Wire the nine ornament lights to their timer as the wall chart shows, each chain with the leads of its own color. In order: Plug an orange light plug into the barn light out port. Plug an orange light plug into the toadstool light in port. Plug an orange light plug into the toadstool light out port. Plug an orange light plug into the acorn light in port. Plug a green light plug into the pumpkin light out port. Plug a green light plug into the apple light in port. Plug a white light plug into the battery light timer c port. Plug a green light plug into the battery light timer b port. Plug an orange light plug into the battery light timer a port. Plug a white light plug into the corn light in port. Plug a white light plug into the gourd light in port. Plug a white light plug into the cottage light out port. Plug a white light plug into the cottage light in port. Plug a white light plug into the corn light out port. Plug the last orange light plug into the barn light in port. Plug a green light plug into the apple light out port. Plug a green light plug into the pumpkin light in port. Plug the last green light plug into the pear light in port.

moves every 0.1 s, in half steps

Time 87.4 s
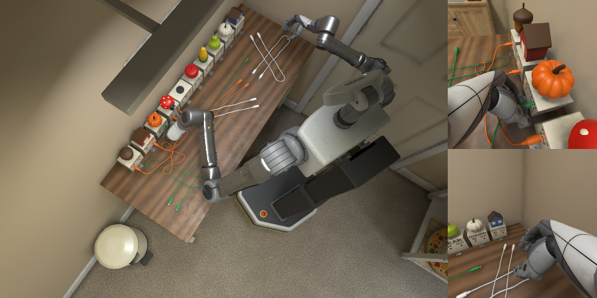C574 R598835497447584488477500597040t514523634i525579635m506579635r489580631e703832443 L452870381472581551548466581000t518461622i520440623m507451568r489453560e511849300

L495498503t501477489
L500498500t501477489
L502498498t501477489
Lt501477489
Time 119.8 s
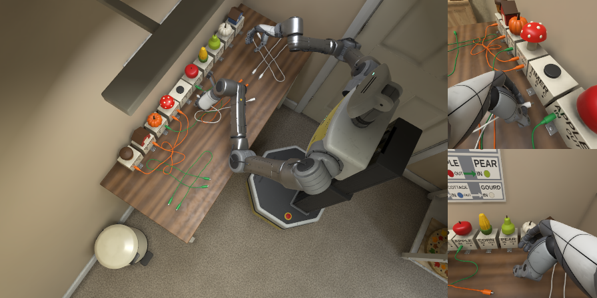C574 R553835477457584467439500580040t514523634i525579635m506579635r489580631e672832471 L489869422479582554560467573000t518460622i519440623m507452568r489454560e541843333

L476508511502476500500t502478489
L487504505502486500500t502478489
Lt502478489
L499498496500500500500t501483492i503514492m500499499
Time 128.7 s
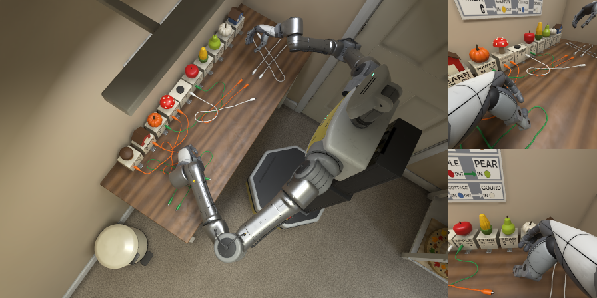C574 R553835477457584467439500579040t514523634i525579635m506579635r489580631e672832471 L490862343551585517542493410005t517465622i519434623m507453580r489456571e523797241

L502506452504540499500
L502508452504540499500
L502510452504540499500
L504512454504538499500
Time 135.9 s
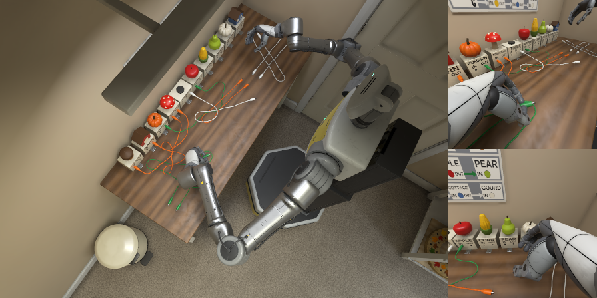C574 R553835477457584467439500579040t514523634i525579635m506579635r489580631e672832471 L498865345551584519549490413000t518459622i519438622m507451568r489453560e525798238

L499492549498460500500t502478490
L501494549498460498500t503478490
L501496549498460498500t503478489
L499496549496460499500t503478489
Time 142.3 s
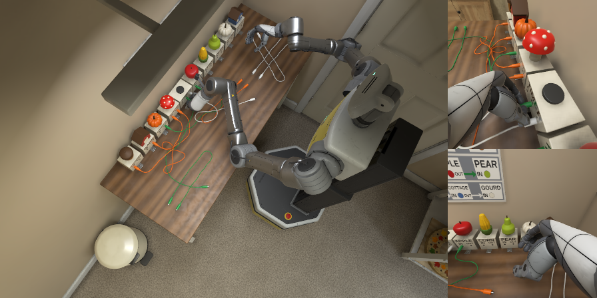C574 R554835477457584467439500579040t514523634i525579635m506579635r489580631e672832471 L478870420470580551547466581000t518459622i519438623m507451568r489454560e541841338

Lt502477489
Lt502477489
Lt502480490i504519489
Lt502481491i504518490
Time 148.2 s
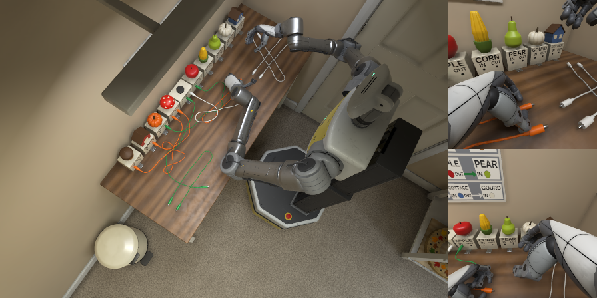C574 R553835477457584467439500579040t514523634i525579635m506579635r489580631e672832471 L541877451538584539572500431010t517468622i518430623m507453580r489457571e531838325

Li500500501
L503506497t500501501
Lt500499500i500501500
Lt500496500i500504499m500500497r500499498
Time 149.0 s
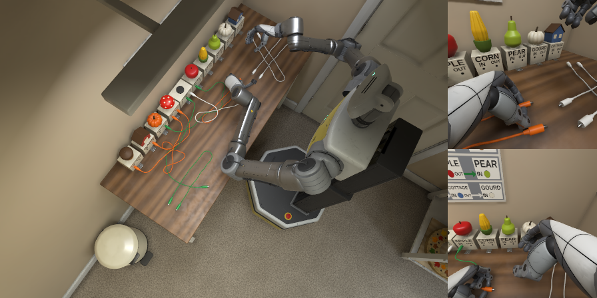C574 R554835477457584467439500579040t514523634i525579635m506579635r489580631e672832471 L541878451538584540572500431000t518461620i519437621m507453575r489456567e531839325

Lt502480493i504518491m500500497r500500497
Lt501481494m500500497r500499497
Lt501481493i503517492m500500497r500499497
Lt502480492i504518491m500500497r500499497
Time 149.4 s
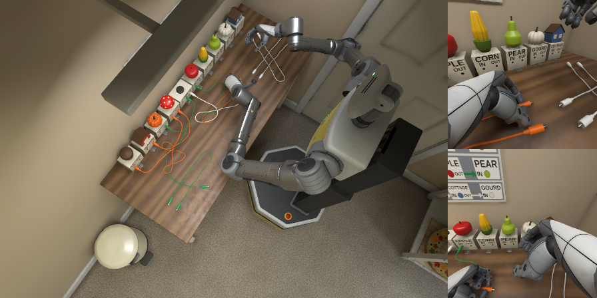C574 R554835477457584467439500579040t514523634i525579635m506579635r489580631e672832471 L541878451538584540572500431000t518460621i520438621m507453571r489455563e531839325

Lt502480492m500499497
Lt502480492r500499498
Lt502480491m500499498
Lt502480491r500499499
Lt502480491
Lt502480491r500499500
Lt502480491
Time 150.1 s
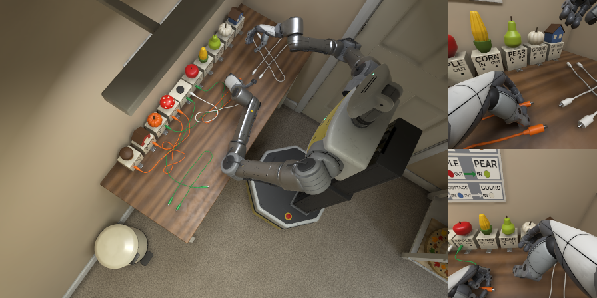C574 R554835477457584467439500579040t514523634i525579635m506579635r489580631e672832471 L541878451538584540572500431000t518460621i519439621m507452567r489453560e531839325

L502494498t502480491
L502482498t502480491
L499470496500494500500t502480491
L494464491498486498500t501486495i503512494r500500499
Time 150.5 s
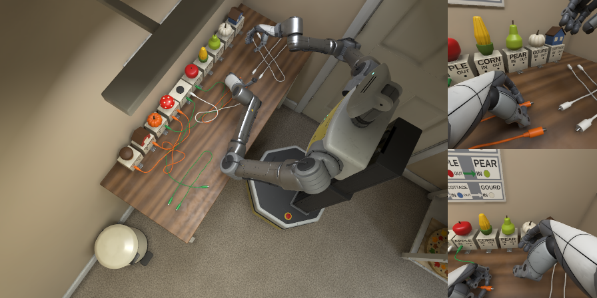C574 R553835477457584467439500579040t514523634i525579635m506579635r489580631e672832471 L541874451537584540575500433000t518460621i519439622m507452567r489453560e531838325

L486460481497478497500t500491497i501507497m500499499e500498498
L475460471495470497500t500491497e500502492
L467468462495464495500t501488495i501510495e503508487
L462476457495462495500t501486494i503513493m500500501
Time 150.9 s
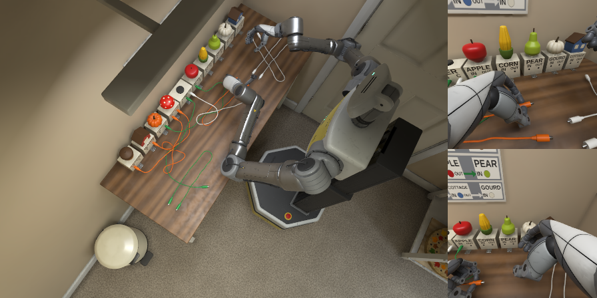C574 R553835477457584467439500579040t514523634i525579635m506579635r489580631e672832471 L535867445530584546587495452000t518460621i520438622m507451567r489453559e531839323

L458482456495462495500t501484493i503515492r500500501
L458484456494464493500t501481492i502517490
L458488456496464493500t502480491i501518489
L456492457497464495500t502480490e508508490
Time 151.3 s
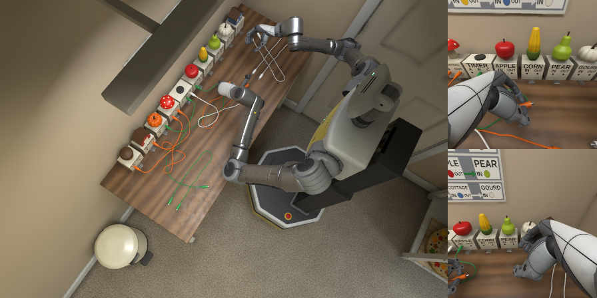C574 R553835477457584467439500579040t514523634i525579635m506579635r489580631e672832471 L526864437522584550597489476000t518460621i520439622m507451568r489453560e534842319

L456494457497462495500t502478490i502520489e507506492
L454494457497462495500t502478490
L456496457496464493500t503478490
L454500457498462492500t503478489i504520488
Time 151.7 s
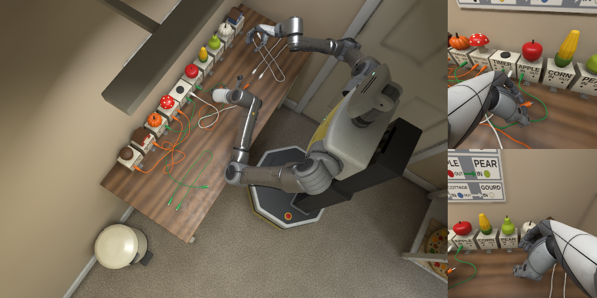C574 R553835477457584467439500579040t514523634i525579635m506579635r489580631e672832471 L516863428512584553599484503000t518460622i519439623m507451568r489453560e536844317

L454500459499462494500t503478489
L452500459499462494500t503478489e506504501
L453502461498462492500t503478489e502502502
L453504461500462492500t503478489
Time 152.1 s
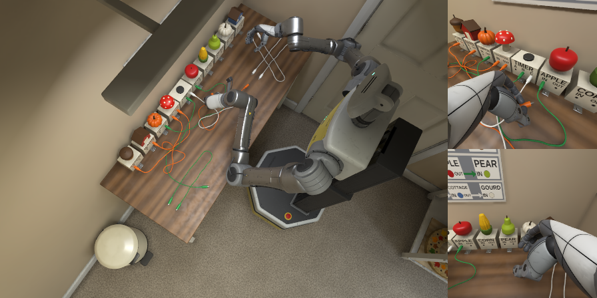C574 R553835477457584467439500579040t514523634i525579635m506579635r489580631e672832471 L506863420502583555593478529000t518460622i519439622m507451568r489453560e538846317

L453504463501464494500t503478489
L451504464501464494500t502478489
L450506466501462494500t502478490i504519489
L450508468503462493500t503479490i504518489e501498512
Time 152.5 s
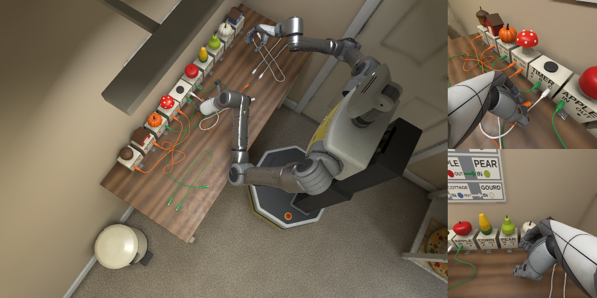C574 R553835477457584467439500579040t514523634i525579635m506579635r489580631e672832471 L495865413492583555581473552000t518460622i519439622m507451568r489453560e540847318

L449510472503464495500t502478489i504520488
L447510475503464495500t502480491i503518490
L447512481503462495500t503478490i504519489
L446514489503462495500t503478489i503520488
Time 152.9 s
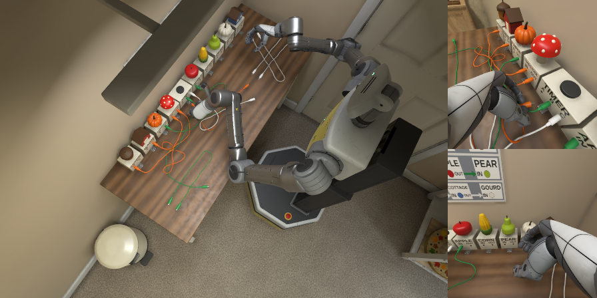C574 R553835477457584467439500579040t514523634i525579635m506579635r489580631e672832471 L484867409482582554566469569000t518459622i521439623m507451568r489453560e540846321

L454514498503468497500t503478489
L466512503503476497500t503478489
L482506504502486500500t503478489
Lt503478489
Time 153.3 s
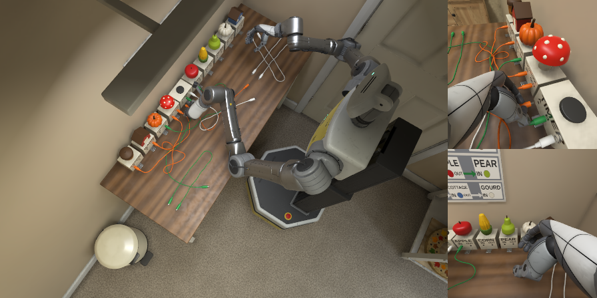C574 R553835477457584467439500579040t514523634i525579635m506579635r489580631e672832471 L476870409474582552551466579000t518459622i519439623m507451568r489453560e540844328

L500498498t503478490i504519489
Lt502484493i503514492r500500499
Lt501489496i502509496m500500499
L498500502502498500500t501491496i501508496
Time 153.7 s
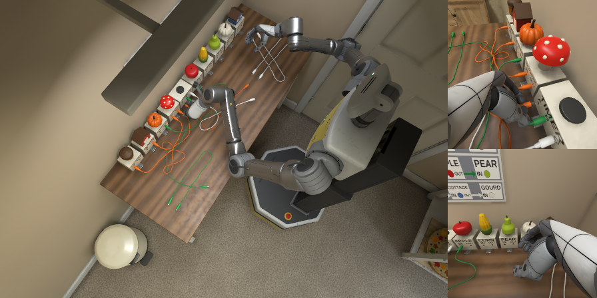C574 R553835477457584467439500579040t514523634i525579635m506579635r489580631e672832471 L476870410474581552551466579000t518460622i520439623m507451567r489453559e540844328

L495500507502494500500t501490496
L492500510t501490496m500500501e491488516
L492498508500498502500e490488510
L492498502
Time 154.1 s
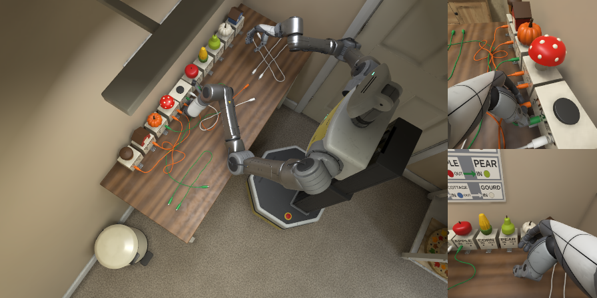C574 R553835477457584467439500579040t514523634i525579635m506579635r489580631e672832471 L474870412472581552549466580000t518460622i519438623m507451568r489453559e539843330

L494498499
L494498501t501489495i502510495r500500501
L495500503t502486494i503513493m500501500
L495500503t502484493i503515492
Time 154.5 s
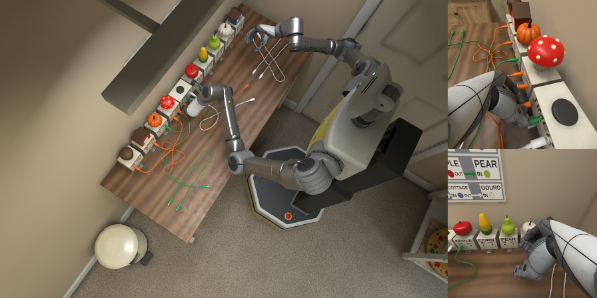C574 R554835477457584467439500579040t514523634i525579635m506579635r489580631e672832471 L474870412472581552549466580000t518460621i520438623m507451568r489453560e539842331

L492500502t502482492i503517491
L493498504t502479491i502519489
Lt503478490i504520489
L492500502t503478490
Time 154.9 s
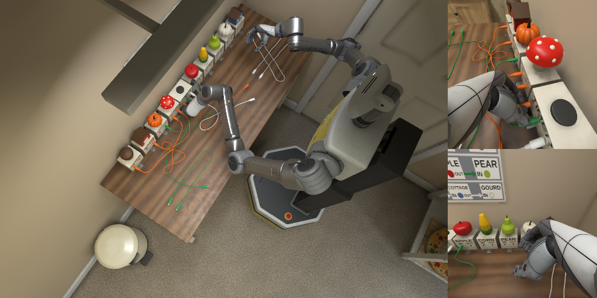C574 R554835477457584467439500579040t514523634i525579635m506579635r489580631e672832471 L473870412472581552549466580000t518460622i520439622m507452568r489453560e538842331

L491500504t503478489i504520488
Lt503478489
L491500504t503477489
L489500505t503478490
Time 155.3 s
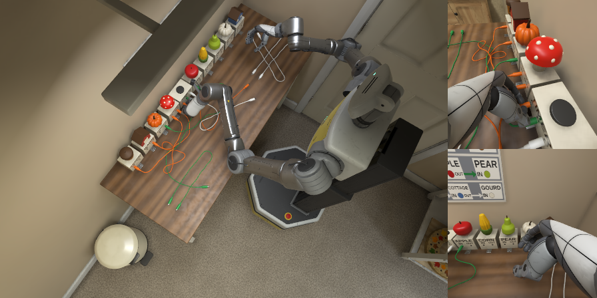C574 R554835477457584467439500579040t514523634i525579635m506579635r489580631e672832471 L473870413472581552549466580000t518460622i519439622m507452568r489453560e538841332

L487500505t502478490
L489500505t502478490
Lt502478490
L496500501t502478490
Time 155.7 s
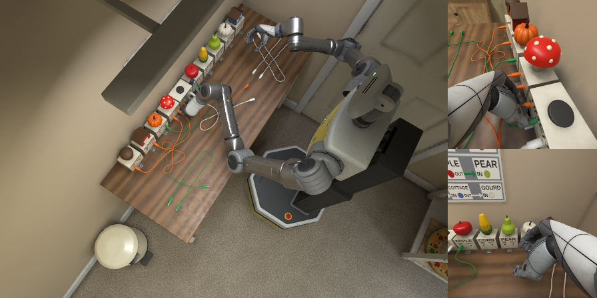C574 R554835477457584467439500579040t514523634i525579635m506579635r489580631e672832471 L472870413472581551549466580000t518460622i519439622m507452568r489453560e538841332

L500500498t502478490
L502500498t502478490
Lt502478490
Lt502478490
Lt502478490
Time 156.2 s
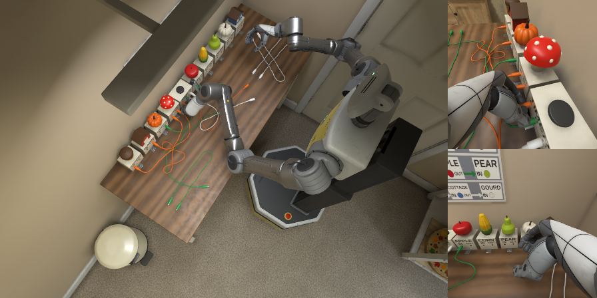C574 R553835477457584467439500579040t514523634i525579635m506579635r489580631e672832471 L472870413472581552549466580000t518460622i519439622m507452568r489453560e538841332

Lt502478490
Rt500498500i500503501m500498499 Lt502478490
Rt498490501i498512502m499486491r500491496 Lt502478490
Rt496479501i495524501m499471471r499472480 Lt502478490
Rt496476500i494524499m500473460r500465458 Lt502478490
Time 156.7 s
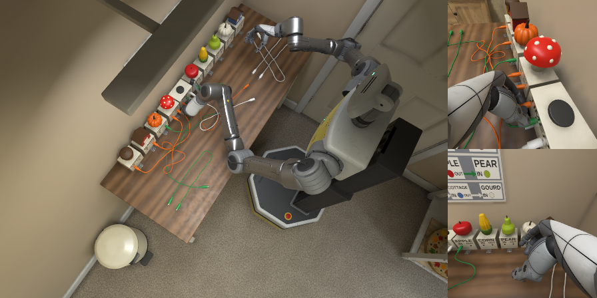C574 R553835477457584467439500579045t513516635i523588637m506568628r488572628e672832471 L472870413472581552549466580000t518460622i519439622m507452568r489453560e538841332

Rt497478498i494519497m501487463r501478452 Lt502478490
Rm501499478r501494465 Lt502478490
Rm501499489r501499487 Lt502478490
Rm500499495r500500494 Lt502478490
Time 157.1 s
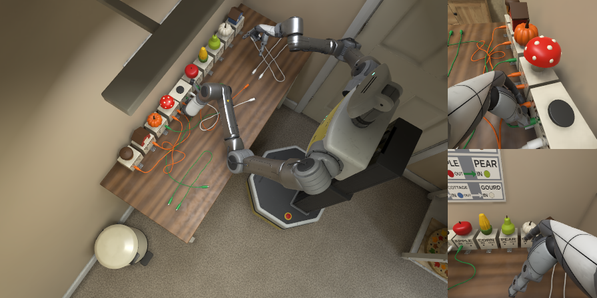C574 R554835477457584467439500579073t509491633i517612634m507548583r489543574e672832471 L473870413472581552549466580000t518460622i519439622m507452568r489453560e538841332

Rt500502500 Lt502480491i504518490
R502494498t501506501i500496501r500501498 Lt501491497i502509496
R503490495t502509501i500493501 Lt500501500i500501500
R503494495t502510500i500491500 Li500499500
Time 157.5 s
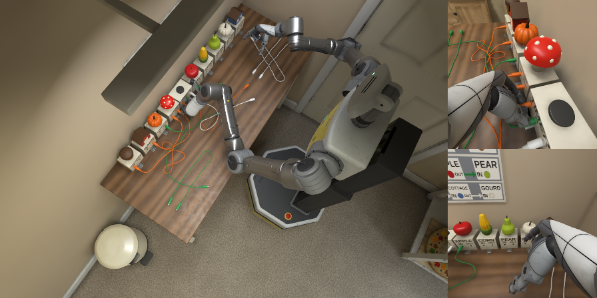C574 R554834477457584467439500579064t510497634i517607635m506547581r489543571e672831472 L473870413472581552549466580000t518460622i519439623m507452568r489453560e538841332

R501502496t502510500i500491500 L500500498t500501500
R502504498t502509497i500490499 L503490497i500499500
R502502498t502509494i500490496 L505478495t500501500i500498500
Rt503510491i500490493 L511466483500504500500
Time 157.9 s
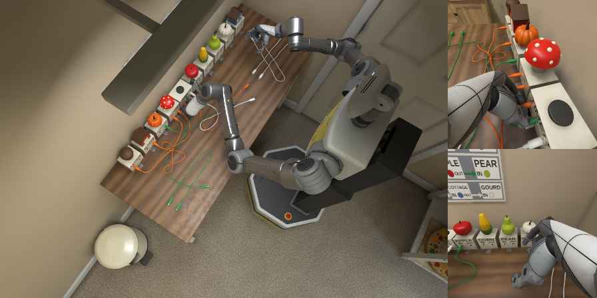C574 R554835477457584467439500579044t512510631i517593634m506547581r489543572e672832471 L473868413472581552549466580002t518462622i519436623m507452568r489453560e538841332

Rt503510491i500491491 L518458469498512500500t500501500
R501496496t501506495i500491493 L520456459497522503500t500501500m500501505r500502504e485506452
Rt501502498i500496496 L518458451495532505500t500502500i500499500m500501506r500501506e478506435
Ri500496498 L515462446493536506500m500500506r500501506e478506427
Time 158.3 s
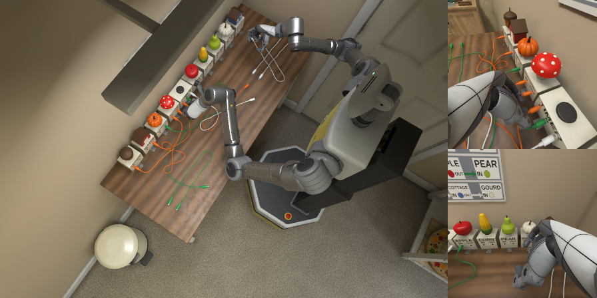C574 R554835477457584467439500579029t515519623i517582624m506547581r489543572e672832471 L477860406478582553561469573003t517463622i519436623m507453572r489455564e536843322

L512464442493536506500i500499501m499500507r500501506e479502425
Rt500501500 L512466442495536505500i499499501
Rt500502499i500499500 L511466440497538505500m500500502r500501503
Rt501503499 L509466441497538507500m500500502
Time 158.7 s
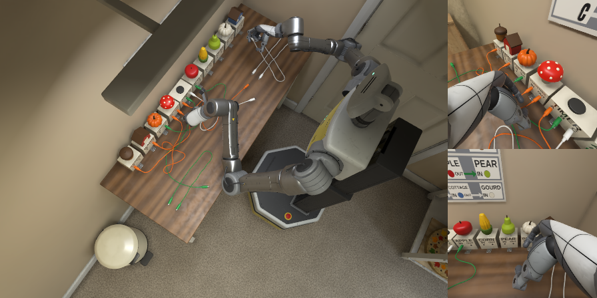C574 R554835477457584467439500579027t515520622i517579623m506547581r489543572e673832471 L480853394489583555579474555005t517464622i518434624m507453578r489456570e533844305

Rt500502500i501497499m500500499r500500499 L507468439497536507500
Rt500499500i500500501r500500499 L507470439497536507500r500500501
Rt500499500i500500501r500500501 L507470439497536507500e485478411
Rt500501500r500500501 L507470439497536507500
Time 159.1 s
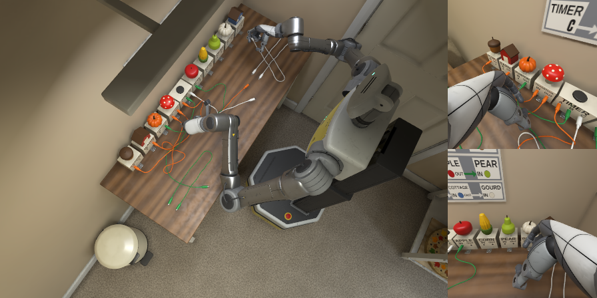C574 R554835477457584467439500579026t515521622i517579624m506547580r489543571e672832471 L482847382498584554592480533005t517464622i518434624m507453580r489456571e530841287

L507470439500536508500
L507468439502538508500
Rt500501500 L507470437502538508500
L507472437502536508500
